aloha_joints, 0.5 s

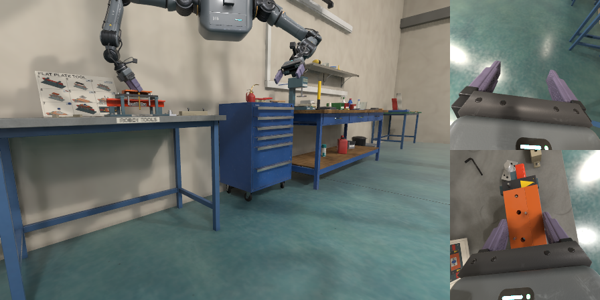R joints 6 99 -76 95 -39 33 144, 57 -533 1011, -29 50 -82, 87 50 0, 70. L joints 17 57 -53 104 -18 -8 -141, 478 187 1028, 53 -58 -62, -80 -59 -12, 94. Torso joints 655. Base. Camera 1456 -293 869, -97 19 -16, 19 98 -1
[0.298, 1.000, -0.920, 1.821, -0.321, -0.147, -2.462, 1.00, 0.111, 1.722, -1.332, 1.664, -0.688, 0.584, 2.519, 0.74, 0.655, 0.000, 0.000, 0.000]

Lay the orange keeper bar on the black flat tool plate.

[0.298, 1.001, -0.920, 1.821, -0.322, -0.147, -2.462, 1.00, 0.109, 1.699, -1.329, 1.644, -0.696, 0.579, 2.516, 0.89, 0.655, 0.000, 0.000, 0.000]
